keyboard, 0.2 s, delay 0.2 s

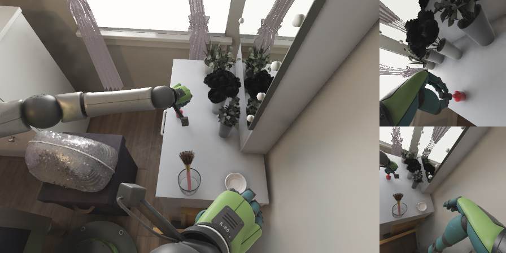R 57 428 51, 0 100 0, 74 0 67, 96, tips 15 -12 123, 21 106 124, 4 106 125, -13 107 122, -28 104 102. L -33 737 520, -22 94 25, -75 0 -66, 9, tips 15 -34 124, 24 -58 125, 6 -59 125, -10 -42 56, -22 -41 51. Camera 824, 1 87 49, 100 -2 0

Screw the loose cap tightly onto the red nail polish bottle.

L> k1 q1 x9 thumb 0 -3 -1 index 0 2 -1 middle -1 2 -1
